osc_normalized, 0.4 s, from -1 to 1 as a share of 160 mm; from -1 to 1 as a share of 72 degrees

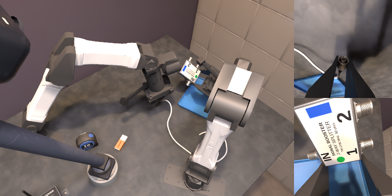R 443 -233 93, 53 54 -65, 85 -27 46, 59. L 292 -84 54, 17 -20 -97, 79 62 1, 19. Camera -240 -221 783, 60 17 -78, 28 -96 0

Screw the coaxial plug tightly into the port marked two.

[-0.029, 0.034, 0.005, 0.000, 0.000, 0.010, -0.32, 0.368, 0.040, 0.548, -0.122, -0.080, 0.236, 0.76]
